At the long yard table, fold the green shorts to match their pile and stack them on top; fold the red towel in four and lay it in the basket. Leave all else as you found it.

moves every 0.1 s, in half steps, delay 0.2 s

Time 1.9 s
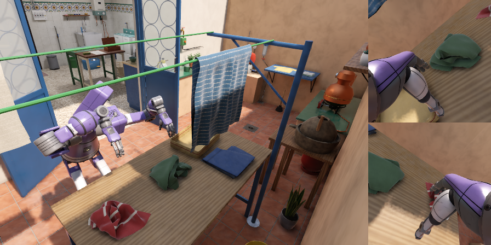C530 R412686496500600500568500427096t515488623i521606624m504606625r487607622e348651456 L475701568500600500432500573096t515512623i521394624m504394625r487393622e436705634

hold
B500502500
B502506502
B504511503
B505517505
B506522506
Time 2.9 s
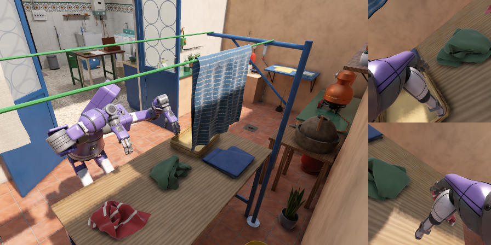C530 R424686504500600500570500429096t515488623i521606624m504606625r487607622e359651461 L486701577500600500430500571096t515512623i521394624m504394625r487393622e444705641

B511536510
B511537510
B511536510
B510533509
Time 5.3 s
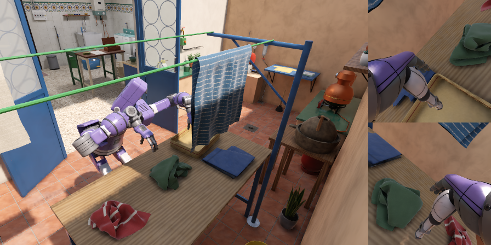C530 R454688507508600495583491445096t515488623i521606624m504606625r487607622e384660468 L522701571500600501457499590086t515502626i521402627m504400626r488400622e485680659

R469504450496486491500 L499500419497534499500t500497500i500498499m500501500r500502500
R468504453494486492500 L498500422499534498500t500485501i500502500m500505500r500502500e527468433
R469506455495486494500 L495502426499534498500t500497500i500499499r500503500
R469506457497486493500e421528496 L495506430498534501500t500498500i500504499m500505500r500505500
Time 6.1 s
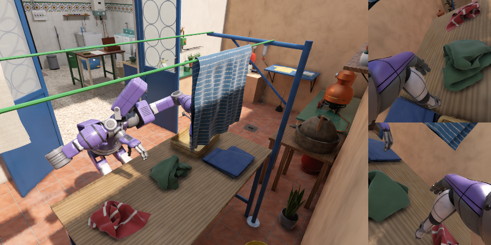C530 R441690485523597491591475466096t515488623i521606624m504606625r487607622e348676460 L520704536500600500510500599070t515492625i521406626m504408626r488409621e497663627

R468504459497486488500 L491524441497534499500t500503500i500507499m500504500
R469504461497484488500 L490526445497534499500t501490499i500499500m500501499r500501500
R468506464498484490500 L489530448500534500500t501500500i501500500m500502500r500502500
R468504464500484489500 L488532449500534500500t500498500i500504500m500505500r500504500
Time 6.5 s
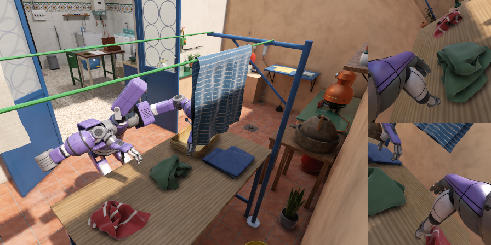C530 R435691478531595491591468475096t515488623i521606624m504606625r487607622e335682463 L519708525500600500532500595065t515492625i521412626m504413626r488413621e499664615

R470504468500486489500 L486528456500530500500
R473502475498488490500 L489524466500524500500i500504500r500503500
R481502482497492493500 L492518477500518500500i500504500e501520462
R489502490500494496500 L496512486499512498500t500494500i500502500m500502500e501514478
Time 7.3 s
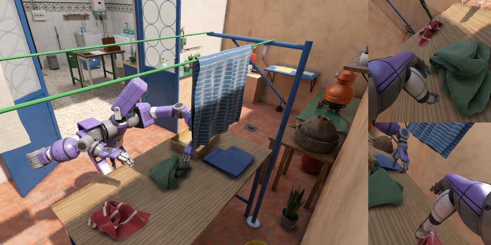C530 R427692469542591495590458489096t515488623i521606624m504606625r487607622e316687473 L515717512500600500560500580053t515486625i521417626m504419625r488417621e500672594

hold
hold
L501500502
hold
R501500502
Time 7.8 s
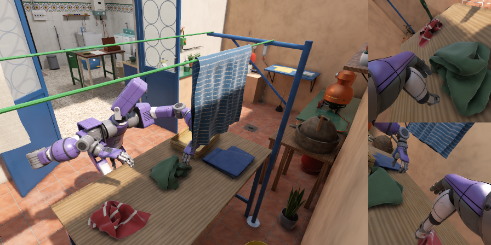C530 R427692469542591495590458489096t515488623i521606624m504606625r487607622e316687473 L515717512500600500560500580055t515488625i521418626m504418625r488417621e500672594

hold
hold
hold
L498504496500498500500t500499500m500501500r500501500
L495508494500494500500t500498500i500502500m500502500r500503500
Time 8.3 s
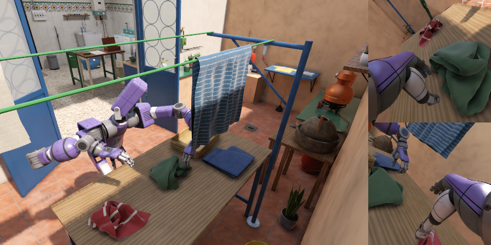C530 R427692469542591495590458489096t515488623i521606624m504606625r487607622e316687472 L516717512500600500560500580055t515488625i521418626m504418625r488417621e500672595

L490518487500486500500t500495500i500503500
L486524480500480500500t500498500i500502500m500502500
L482536475500478500500t500496500i500503500m500502500r500503500
L482544475500476500500t501487498i500508499m500505499r500504500
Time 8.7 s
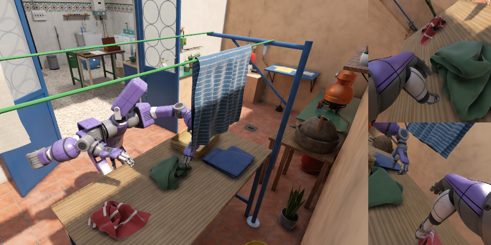C530 R427692469542591495590458489096t515488623i521606624m504606625r487607622e316687472 L514719510500600500554500584050t515485625i521420626m504420625r488420622e501672595

L486552484500480500500t500497500i500504500m500504500
L492554493500486500500t500492499i500505500m500504500r500503500
L495552498498492501500t499504500i500499500
L496544500497496499500
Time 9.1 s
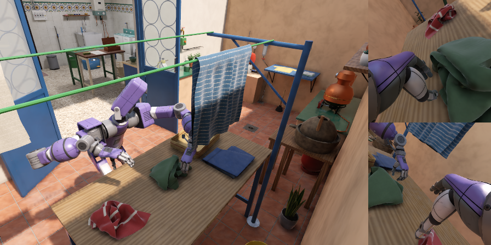C530 R427692469542591495590458489096t515488623i521606624m504606625r487607622e316687472 L511729506500600501540499592038t516478624i521426625m504424625r488423622e501673596

L496532502i500499500
L498518501500498500500
L501508502
hold
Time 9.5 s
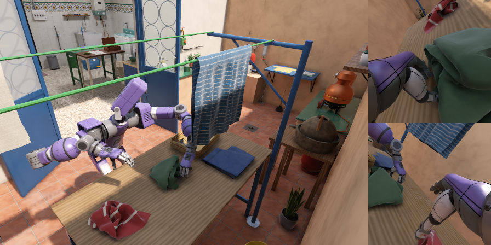C530 R427692469542591495590458489096t515488623i521606624m504606625r487607622e316687472 L510737505500600500537500593040t515481624i521426625m504426625r488425622e502676597

L500500500
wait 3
L500502500
L500506500
L500510500
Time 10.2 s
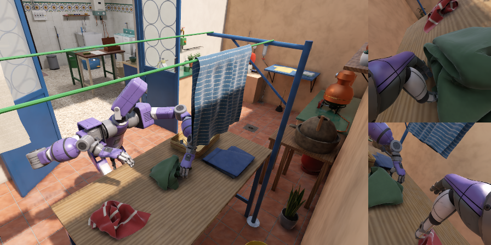C530 R427692469542591495590458489096t515488623i521606624m504606625r487607622e316687472 L510738506500600500537500593040t515481624i521426625m504426625r488425622e502677597

L500510500
L500510500
L500510500
L500508500
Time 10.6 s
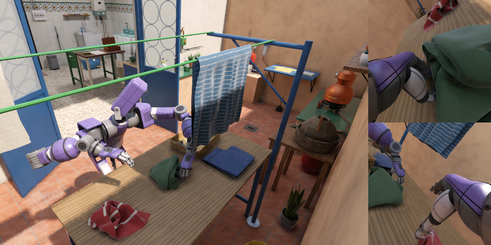C530 R427692469542591495590458489096t515488623i521606624m504606625r487607622e316687472 L510740506500600500537500593040t515481624i521426625m504426625r488425622e502678596

L500508500
L500510500
L500510500
L500508500
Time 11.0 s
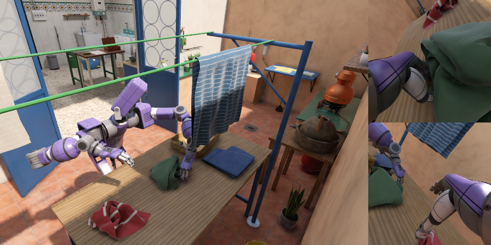C530 R427692469542591495590458489096t515488623i521606624m504606625r487607622e316687472 L510742506500600500537500593041t515481624i521426625m504426625r488425622e502678596

L500510500
L500510500t500499501
L500500500
hold
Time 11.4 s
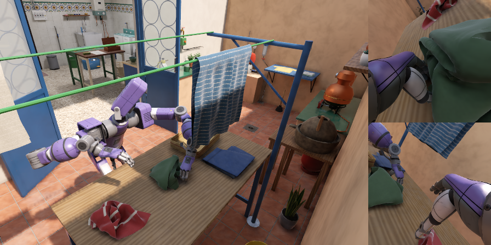C530 R427692469542591495590458489096t515488623i521606624m504606625r487607622e316687472 L510743506500600500537500593041t515482624i521426625m504426625r488425622e502679596

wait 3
Lt501499500
Lt501498500i500501500
L501504502t500496499r500506500
Lt501489498i500505499m500503499r500507500
L500504500t500496499i500502500m500501500r500504500
Lt501491498i500505499m500503499r500503500
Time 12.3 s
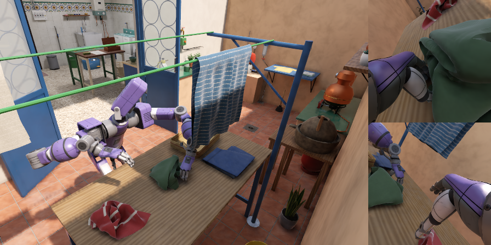C530 R427692469542591495590458489096t515488623i521606624m504606625r487607622e316687472 L510743506500600500537500593038t515479624i521427625m504426625r488428622e502679596

L500504500t500501501i500501501m500501501r499500500
L500504500t500499500i500501500r500502500
Lt501488497i500507498m500504499r500503500
Lt500501501i500501500m500503500r500501500
L500504500t500500501i500502500m500505500r500501500
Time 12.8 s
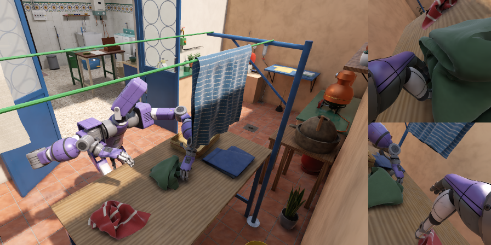C530 R427692469542591495590458489096t515488623i521606624m504606625r487607622e316687472 L510743506500600500537500593029t515473623i521431625m504428625r488432622e502679596

Lt500499500m500501500r500502500
L500506500t501483495i500511497m500505498r500504500
Lt503472489i500517495m500508497
Lt502479492i500513496m500507498r500503500
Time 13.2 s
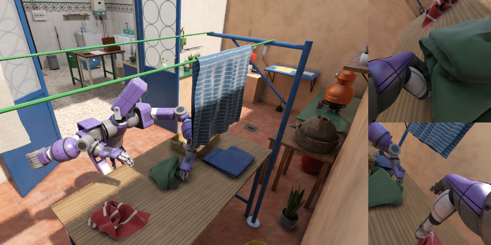C530 R427692469542591495590458489096t515488623i521606624m504606625r487607622e316687472 L510744506500600500537500593020t516469623i521434625m504433625r488434622e502679596

Lt501492497i500506498r500503500
L500504500t500498500i499503500m500501500r500503500
Lt500502502i499501501m500500501r500503500
Lt499504502i499500501
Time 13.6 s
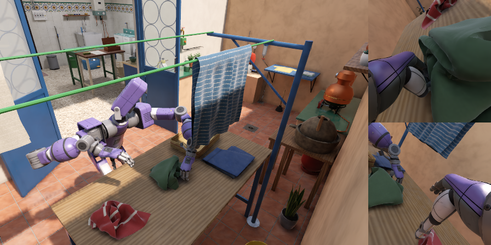C530 R427692469542591495590458489096t515488623i521606624m504606625r487607622e316687472 L510744506500600500537500593001t516456620i521441623m504438623r488438622e502680596

Lt499505502m500500501r500502500
Lt500505502i500499501r500501500
Lt499509503i501496501m500498501r500499500
Lr500499500
Lt500499500i500501500m500501500r500502500
Lt501491497i499507498m500505498
Lt502486495i499511497m500506498r500502500
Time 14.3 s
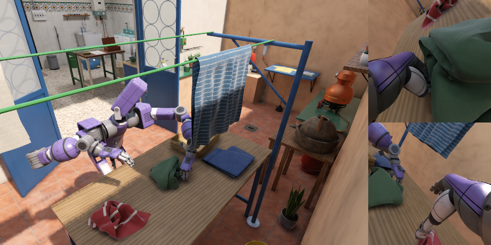C530 R427692469542591495590458489096t515488623i521606624m504606625r487607622e316687472 L510744505500600499537501593007t516461622i521440624m504437625r488440622e502680596

Lt503476489i499515494m500509497
Lt504473486i499518492m500508497r500501500
Lt504472484i499520491m500508497
Lt505471483i500521491m500508497r500502500
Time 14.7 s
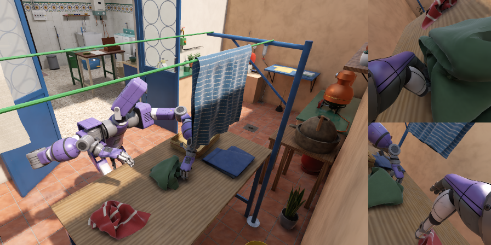C530 R427692469542591495590458489096t515488623i521606624m504606625r487607622e316687472 L510744506500600500537500593000t516456621i520442624m504441624r488443622e502680596

hold
Lt507471483i503523490m501508497r500502500
Lt506471483r500502500
L501508502i500523490m501508496
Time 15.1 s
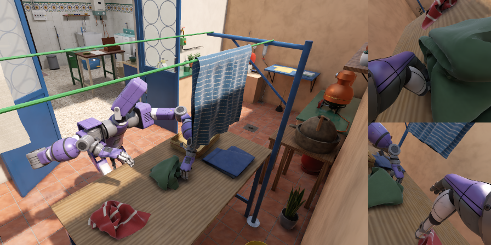C530 R427692469542591495590458489096t515488623i521606624m504606625r487607622e316687472 L510744506500600500537500593000t514454621i520441625m504444623r488444622e502680596

hold
hold
L502502499i501524489m501509496
L503494497502500499500t507471483
L502480495r500501500
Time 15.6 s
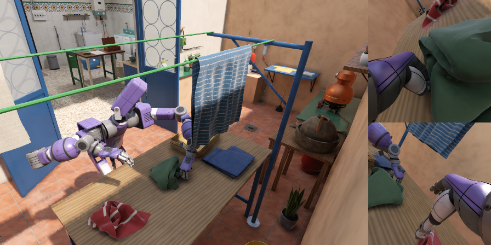C530 R427692469542591495590458489096t515488623i521606624m504606625r487607622e316687472 L510744506500600499537501593000t513454621i519442625m504444624r488446622e502680596

L499464494
L499454494
L501446493502498499500
L500446496502496499500
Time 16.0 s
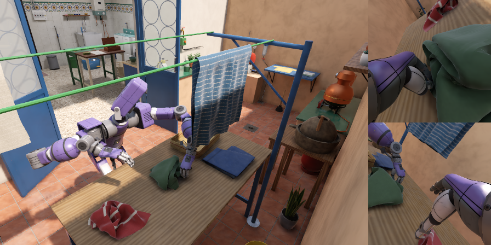C530 R427692469542591495590458489096t515488623i521606624m504606625r487607622e316687472 L510739505500600500537500593000t515453621i521443625m505443624r488447622e502678595

L498444496500496500500
L496446500496496502500
L495446502495494502500
L494446505495492502500
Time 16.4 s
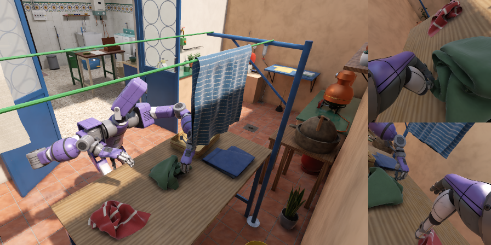C530 R427692469542591495590458489096t515488623i521606624m504606625r487607622e316687472 L510727504500600500535500594000t515453621i521443625m505443624r488447622e501672595

L494446505495492502500
L492452506493492503500
L494460507493492503500
L496472506495494502500
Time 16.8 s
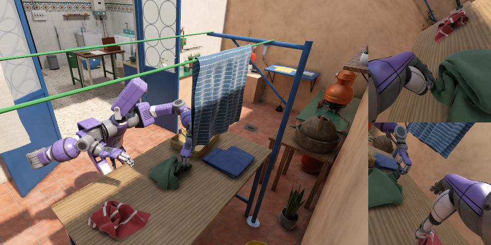C530 R427692469542591495590458489096t515488623i521606624m504606625r487607622e316687472 L508715505498600495529505596000t515453621i521443625m505443624r488447622e500666600

L497482503
hold
hold
hold
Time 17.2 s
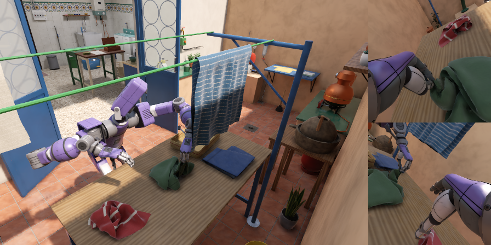C530 R427692469542591495590458489096t515488623i521606624m504606625r487607622e316687472 L507710505498600493526508596000t515453621i521443625m505443624r488447622e499665603

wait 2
L497500499499498498500
hold
L500500500500500500500
hold
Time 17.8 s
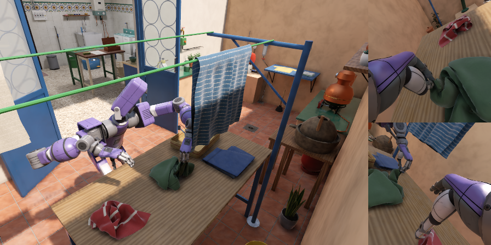C530 R427692469542591495590458489096t515488623i521606624m504606625r487607622e316687472 L507710505498600492526508596000t515453621i521443625m505443624r488447622e499664603

hold
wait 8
L500498500
L498492501498498501500
L497482503494496501500
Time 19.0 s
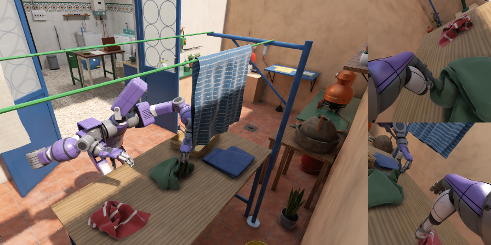C530 R427692469542591495590458489096t515488623i521606624m504606625r487607622e316687472 L507710505498600492526508596000t515453621i521443625m505443624r488447622e499664603

L494466507488494503500
L491452509485492505500
L490438511482488504500
L488430512479486503500
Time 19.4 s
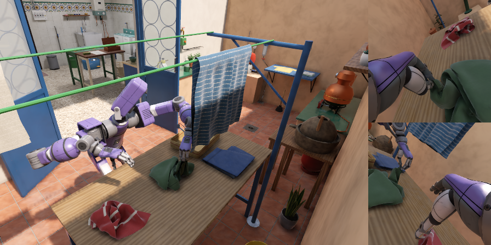C530 R427692469542591495590458489096t515488623i521606624m504606625r487607622e316687472 L507706506497599488523513596000t515453621i521443625m505443624r488447622e499664606

L486426513477486504500
L488428512477488504500
L488428512477488504500
L488428512477488504500
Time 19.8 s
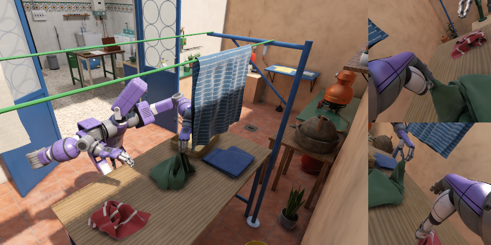C530 R427692469542591495590458489096t515488623i521606624m504606625r487607622e316687472 L504692508497596473513527595000t514453621i521443625m505443624r488447622e498660616

L487428510479490503500
L487428510478490501500
L487426510477490502500
L487428510477490502500t506471483
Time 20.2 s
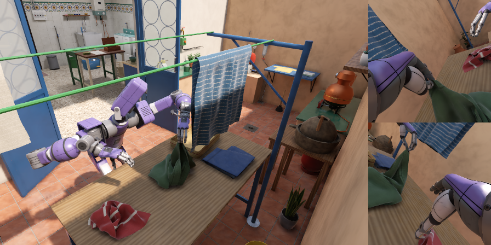C530 R427692469542591495590458489096t515488623i521606624m504606625r487607622e316687472 L501676510498590457505543590000t514453621i521443625m505443624r488447622e495657624

L489426509476490500500
L489428509478492499500
L487426510478492499500t506471482i498524489m500510495r500501500
L486430508478490499500
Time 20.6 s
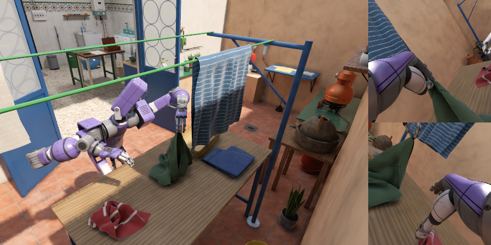C530 R427692469542591495590458489096t515488623i521606624m504606625r487607622e316687472 L499660511501582442498558582000t514453621i522443625m505443624r488447622e492655630

L488428508478490499500
L486428508478492499500m500511495
L486428508477492497500t506470482
L488430508477492497500
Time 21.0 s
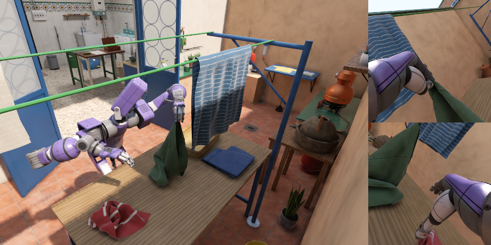C530 R427692469542591495590458489096t515488623i521606624m504606625r487607622e316687472 L496642513507570428493572569000t514453621i521443625m505443624r488448622e487649635

L488426508477492497500
L490428507477490497500
L490432507478492495500i498524488e451452509
L487436506480494496500e486488502
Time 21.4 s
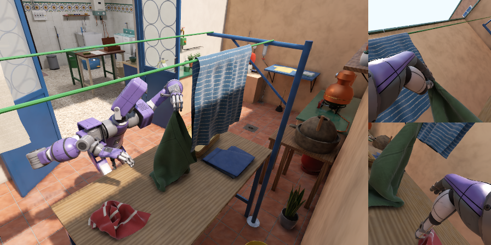C530 R427692469542591495590458489096t515488623i521606624m504606625r487607622e316687472 L494629514511558419491581557000t514453621i521443625m505443624r488448622e482644637

L491442504481494498500e519516494
L495444504481492498500
L496452506485494496500
L495470504490496498500
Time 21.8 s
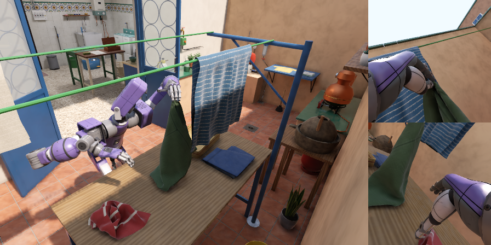C530 R427692469542591495590458489096t515488623i521606624m504606625r487607622e316687472 L492615514517545412491589544000t514453621i522444625m505443624r488448622e478640637

L497484503
L501494502497500499500
L500498500
hold
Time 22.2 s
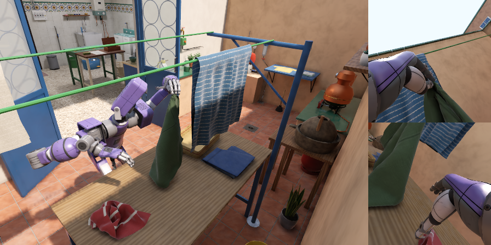C530 R427692469542591495590458489096t515488623i521606624m504606625r487607622e316687472 L491607515521538410491592537000t514453621i522444625m505443624r488448622e480641636

hold
hold
hold
hold
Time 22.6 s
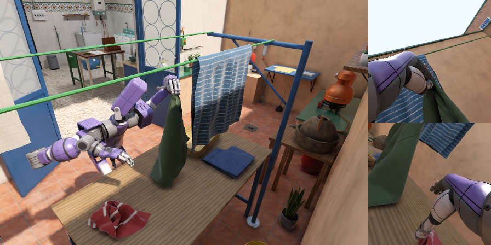C530 R427692469542591495590458489096t515488623i521606624m504606625r487607622e316687472 L491607515521537410491593536000t514453621i522444625m505443624r488448622e480642636

hold
hold
hold
hold
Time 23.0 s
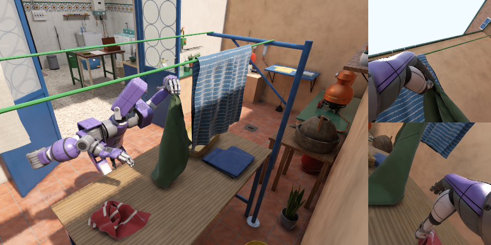C530 R427692469542591495590458489096t515488623i521606624m504606625r487607622e316687472 L491607515521537410492593536000t514453621i522444625m505443624r488448622e480642636

hold
hold
hold
hold
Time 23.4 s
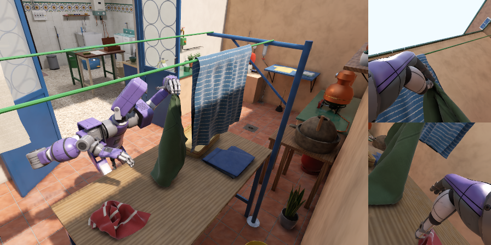C530 R427692469542591495590458489096t515488623i521606624m504606625r487607622e316687472 L491607515521537410491593536000t514453621i522444625m505443624r488448622e480642636

hold
hold
hold
hold
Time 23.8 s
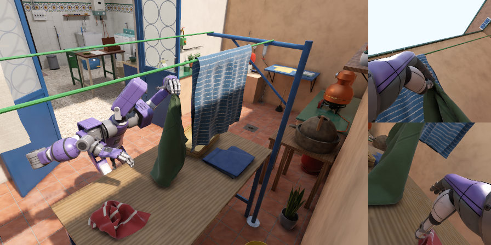C530 R427692469542591495590458489096t515488623i521606624m504606625r487607622e316687472 L491607515521537410491593536000t514453621i522444625m505443624r488448622e480642636

hold
hold
hold
hold
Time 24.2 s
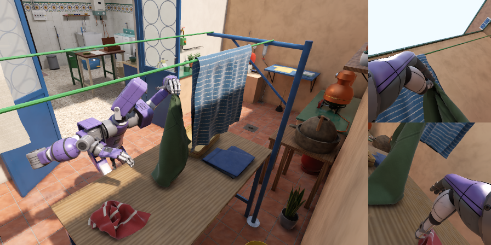C530 R427692469542591495590458489096t515488623i521606624m504606625r487607622e316687472 L491607515521537410492593536000t514453621i522444625m505443624r488448622e480642636

hold
hold
hold
hold
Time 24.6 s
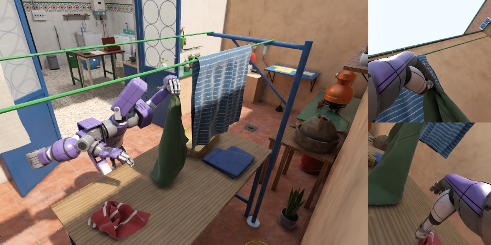C530 R427692469542591495590458489096t515488623i521606624m504606625r487607622e316687472 L491607515521537410492593536000t514453621i522444625m505443624r488448622e480642636

hold
hold
hold
hold
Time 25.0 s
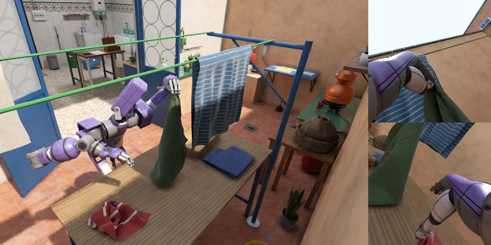C530 R427692469542591495590458489096t515488623i521606624m504606625r487607622e316687472 L491607515521537410492593536000t514453621i522444625m505443624r488448622e480642636

hold
hold
hold
hold
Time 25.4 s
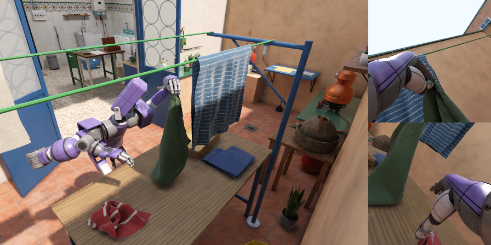C530 R427692469542591495590458489096t515488623i521606624m504606625r487607622e316687472 L491607515521537410492593536000t514453621i522444625m505443624r488448622e480642636

hold
hold
hold
hold
